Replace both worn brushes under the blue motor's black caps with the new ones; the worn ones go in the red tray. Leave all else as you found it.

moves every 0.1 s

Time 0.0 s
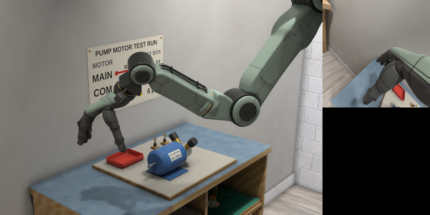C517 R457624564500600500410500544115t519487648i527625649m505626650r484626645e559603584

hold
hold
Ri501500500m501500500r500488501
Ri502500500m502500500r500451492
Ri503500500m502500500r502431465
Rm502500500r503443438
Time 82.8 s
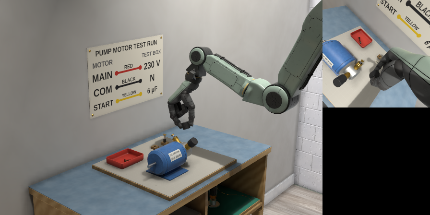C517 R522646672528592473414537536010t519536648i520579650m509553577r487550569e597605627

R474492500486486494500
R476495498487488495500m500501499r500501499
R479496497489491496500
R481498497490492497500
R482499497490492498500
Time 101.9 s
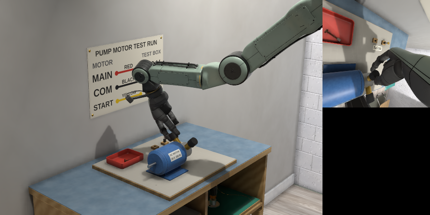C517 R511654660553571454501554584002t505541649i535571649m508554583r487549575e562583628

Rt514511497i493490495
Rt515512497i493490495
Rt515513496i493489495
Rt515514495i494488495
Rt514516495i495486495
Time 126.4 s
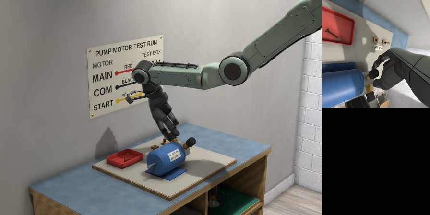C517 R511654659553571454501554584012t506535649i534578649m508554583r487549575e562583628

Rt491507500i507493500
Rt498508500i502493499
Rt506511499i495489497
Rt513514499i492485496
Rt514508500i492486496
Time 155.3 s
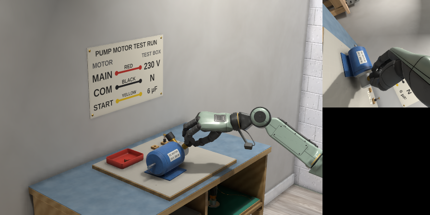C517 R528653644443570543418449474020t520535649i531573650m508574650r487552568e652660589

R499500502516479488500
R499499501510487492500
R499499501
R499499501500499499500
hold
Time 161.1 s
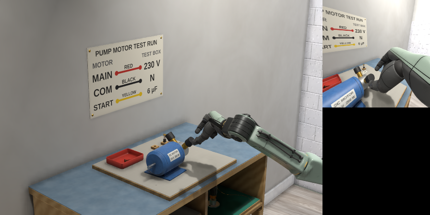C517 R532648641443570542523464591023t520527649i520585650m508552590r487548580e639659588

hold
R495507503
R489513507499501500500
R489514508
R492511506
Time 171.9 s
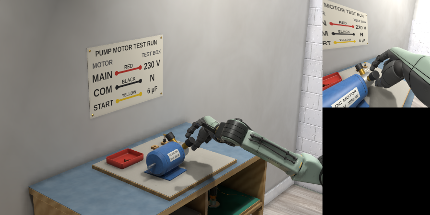C517 R528654644443571542523465591008t503537648i536575650m508553590r487548581e636658589

Rt516491500i485508500
Rt514495500i487503500
Rt508504499i493495499
Rt504514497i499486497
Rt503519496i502482496
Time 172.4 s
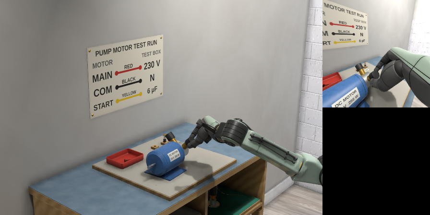C517 R528654644443571542523465591013t519533648i521577649m508553590r487548581e636658589

Rt499518496i503482495
Rt498518496
Rt498518495i504482494
Rt498519495i504482494
Rt498520496i504481494
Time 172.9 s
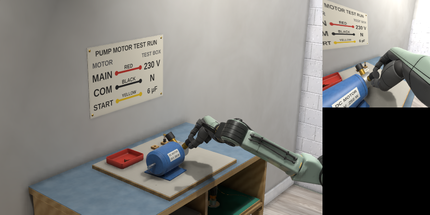C517 R528653644443571542524465591010t514535648i525576650m508553590r487548581e636658589

Rt499521496i503481494
Rt501522496i502480494
Rt503522496
Ri498481494
Rt497502500i503498500
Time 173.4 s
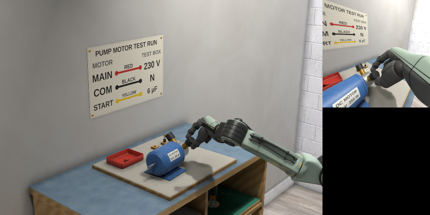C517 R528653644443571542523465591000t504542648i535570650m508553590r487548581e636658589

Rt496499501i505501500
Rt496498501i504502500
Rt501496500i500505500
Rt508492500i492508500
Rt515491500i486509500
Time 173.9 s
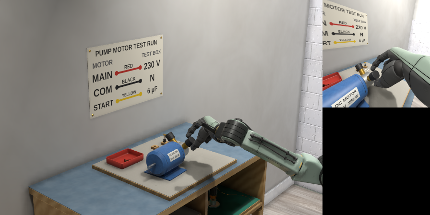C517 R528654644443571542523465591008t504537649i536575650m508553590r487548581e636658589

Rt515492500i485506500
Rt511500499i491499499
Rt506510498i497490498
Rt503518496i501483496
Rt498518495i502482495
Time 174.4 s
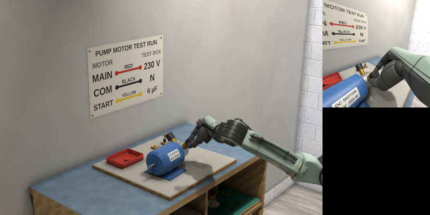C517 R528654644443571542523465591012t519534648i521576649m508553590r487548581e636658589

Rt498518495
Rt498518495i504482495
Rt498519495
Rt499520495i505482494
Rt500521496i504481494
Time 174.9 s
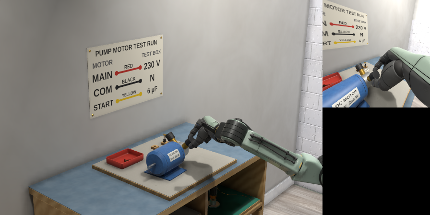C517 R528653644443571542524465591010t513535648i526575650m508553590r487548581e636658589

Rt500522496i503481494
Rt502522496i500481494
Ri498481494
Rt497504500i503497500
Rt496501500i504500500
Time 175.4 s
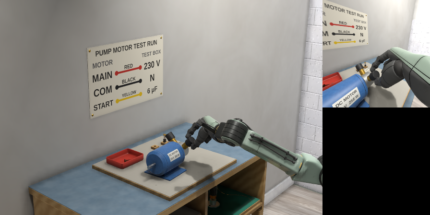C517 R528653644443571542524465591002t503541648i536570650m508553590r487548581e636658589

Rt495499500i504502500
Rt498497500i501503500
Rt505493500i496507500
Rt513491500i489509500
Rt517492500i485507500
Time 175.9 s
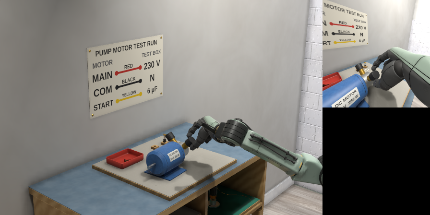C517 R528654644443571542523465591014t510533648i531579650m508553590r487548581e636658589

Rt513497500i488502500
Rt507506499i494493499
Rt503515497i499485497
Rt502519495i501482495
Rt499518496i503482495
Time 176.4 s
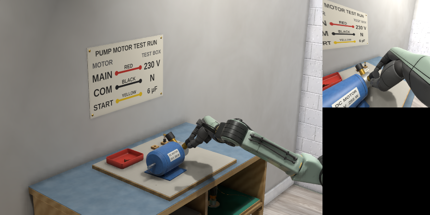C517 R528654644443571542523465591012t519534648i521576650m508553590r487548581e636658589

Rt498518496
Rt498519495i505482494
Rt498520495
Rt498521495i504481494
Rt499522496i503481494
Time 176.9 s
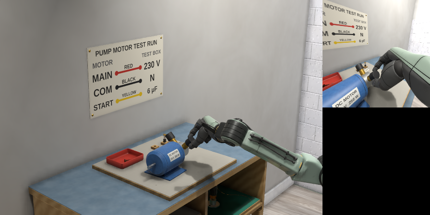C517 R528653644443571542523465591008t510537648i528575650m508553590r487548581e636658589

Rt501522496i502480494
Rt503521496i500480494
Rt506520497
Rt497502500i503498500
Rt496499500i505502500
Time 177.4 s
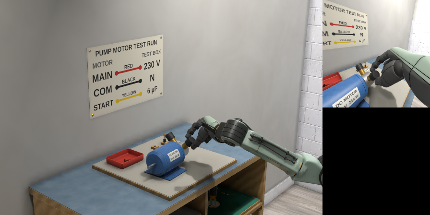C517 R528653644443571542524465591001t503541648i537570650m508553590r487548581e636658589

Rt497498500i504503500
Rt502494500i499506500
Rt509491500i491508500
Rt515491500i485508500
Rt515494500i486505500
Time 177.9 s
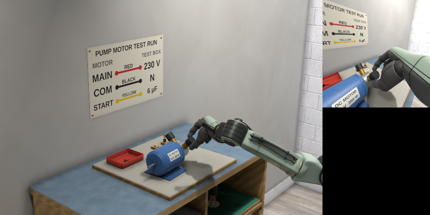C517 R528654644443571542523465591016t513532648i527580650m508553590r487548581e636658589

Rt510502499i492498499
Rt505512498i498488498
Rt502518496i501482496
Rt498518496i502482495
hold
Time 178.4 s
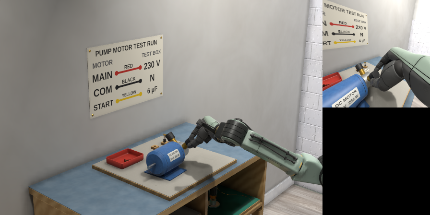C517 R528653644443571542523465591011t518534648i521576650m508553590r487548581e636658589

Rt498518495i504482494
Rt498519495
Rt498520495i505481494
Rt499521496i504481494
Rt500522496i503481494
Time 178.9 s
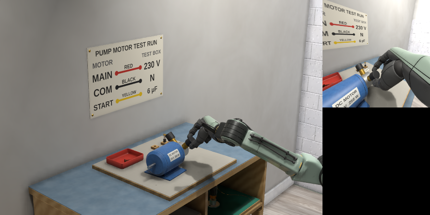C517 R528653644443571542524465591007t509537648i530573650m508553590r487548581e636658589

Rt502522497i500481494
Ri498481494
Rt497503500i503497500
Rt496500500i504500500
Rt496498500i504502500
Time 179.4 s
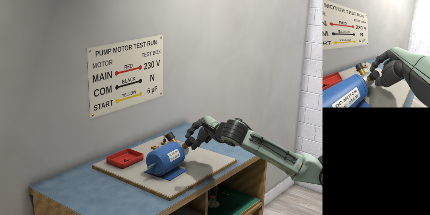C517 R528653644443571542523465591002t502541648i537570650m508553590r487548581e636658589

Rt499497500i500504500
Rt506492500i494508500
Rt513491500i487509500
Rt516492500i485507500
Rt512498499i489501499
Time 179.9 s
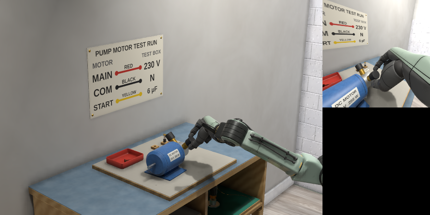C517 R528654644443571542523465591017t516531649i524581650m508553590r487548581e636658589

Rt507508498i496491498
Rt503516497i500484497
Rt503519496i502482496
Rt499518496i503482495
Rt498518495
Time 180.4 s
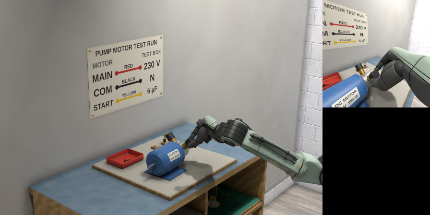C517 R528653644443571542524465591012t518534648i521576650m508553590r487548581e636658589

Rt497519495i504482494
Rt498520495i505482494
Rt499521496i505481494
Rt501522496i504481494
Rt502522497i501481495
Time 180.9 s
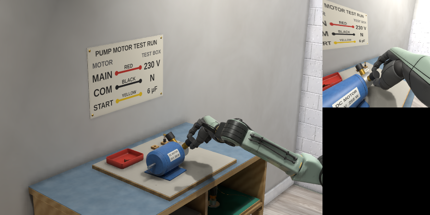C517 R528653644443571542524465591005t507539648i532573649m508553590r487548581e636658589

Ri499481495
Rt506520497i497482494
Rt497501500i504499500
Rt495498500i505502500
Rt497497500i503503500
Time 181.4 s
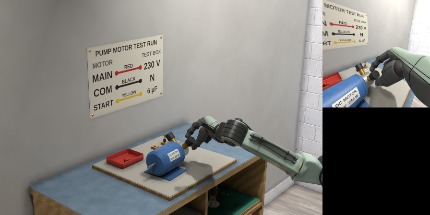C517 R528653644443571542524465591002t500541648i539571650m508553590r487548581e636658589

Rt503494500i497506500
Rt511491500i489509500
Rt516491500i485508500
Rt514495499i487504499
Rt508503499i493495499
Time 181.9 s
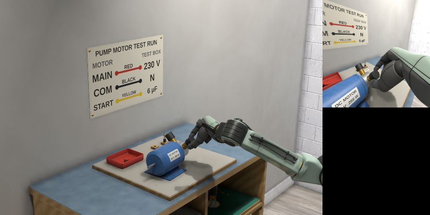C517 R528654644443571542523465591016t518531648i522580649m508553590r487548581e636658589

Rt504513497i498487497
Rt503519496i502482496
Rt499518496i503482495
Rt498518496
Ri504482494
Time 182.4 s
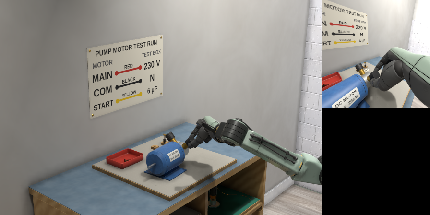C517 R528653644443571542523465591011t516535648i522576650m508553590r487548581e636658589

Rt498519495i505482494
Rt499520495i505481494
Rt499521496i503481494
Rt501522496i502480494
Rt503522497
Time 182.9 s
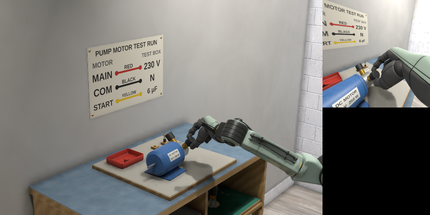C517 R528653644443571542523465591004t506540648i533572650m508553590r487548581e636658589

Rt505521497i498481494
Rt498502500i503498500
Rt496498500i504501500
Rt496497500i504502500
Rt500495500i499505500
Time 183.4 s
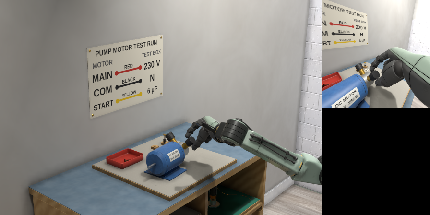C517 R528654644443571542523465591003t500540648i539571650m508553590r487548581e636658589

Rt508492500i492508500
Rt515491500i486509500
Rt516493500i485506500
Rt511500499i491499499
Rt506510498i497490498
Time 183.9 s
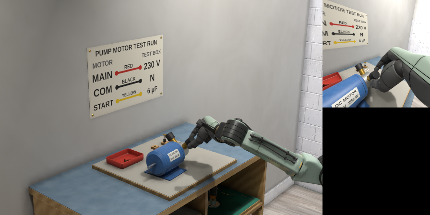C517 R528654644443571542523465591017t518531648i522580649m508553590r487548581e636658589

Rt503517496i501483496
Rt498518496i502482496
Ri503482495
Rt498518496i504482495
Rt498519495i504482494
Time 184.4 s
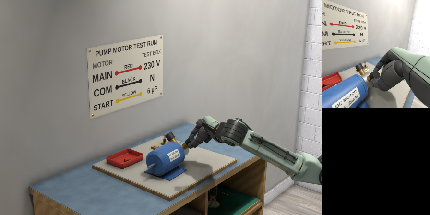C517 R528653644443571542524465591011t515535648i523576650m508553590r487548581e636658589

Rt499520495i505482494
Rt499521496i504481494
Rt500522496i503481494
Rt502522497i500481494
Ri498481494
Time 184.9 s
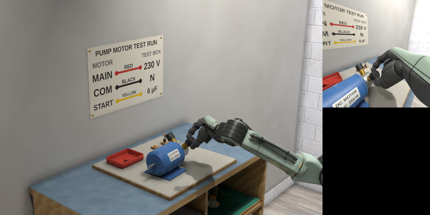C517 R528653644443571542523465591003t505540648i533571650m508553590r487548581e636658589

Rt497503500i503497500
Rt496500500i504499500
Rt496499500i505501500
Rt499497500i502503500
Rt505493500i496507500
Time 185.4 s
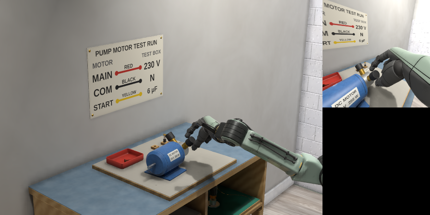C517 R528654644443571542523465591004t500540648i539572650m508553590r487548581e636658589

Rt512491500i488509500
Rt516492500i484507500
Rt513497499i488502499
Rt507506498i494494498
Rt504515497i500485497
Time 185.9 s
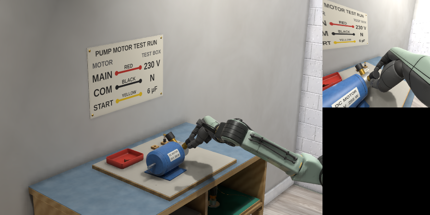C517 R528654644443571542523465591013t519533648i521578649m508553590r487548581e636658589

Rt503519496i502482496
Rt499518496i503482495
Rt498518496
Rt498518495i504482494
Rt498519495i505482494
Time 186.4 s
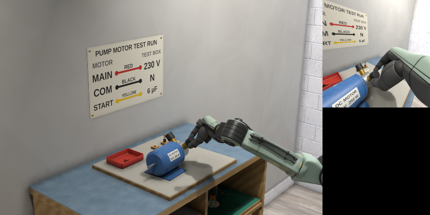C517 R528653644443571542523465591011t516535648i523576650m508553590r487548581e636658589

Rt498520495i504481494
Rt499521496i503481494
Rt501522496i501480494
Rt503522497
Ri498481494
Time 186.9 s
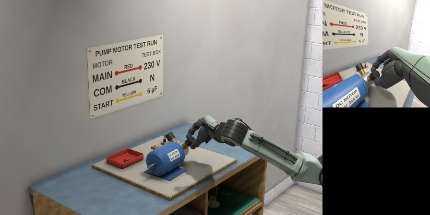C517 R528653644443571542523465591002t504541648i534571650m508553590r487548581e636658589

Rt497502500i504498500
Rt496498500i505501500
Rt497497500i503503500
Rt502494500i498506500
Rt510491500i491509500
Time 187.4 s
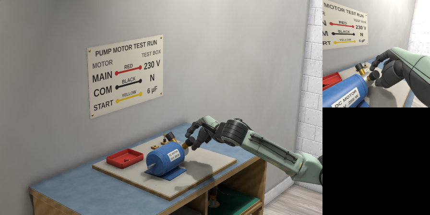C517 R528654644443571542523465591007t502538648i537574649m508553590r487548581e636658589

Rt515491500i485509500
Rt515493500i486506500
Rt509502499i492497499
Rt505512498i498488498
Rt502519496i501482496
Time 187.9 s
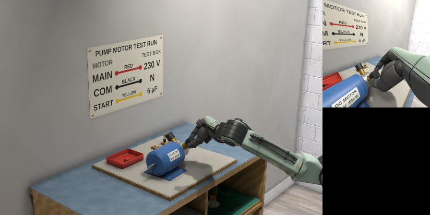C517 R528654644443571542523465591012t519534648i522577649m508553590r487548581e636658589

Rt498518496i502482495
hold
Rt498518496i504482495
Rt498519495i505482494
Rt498520495i505482494
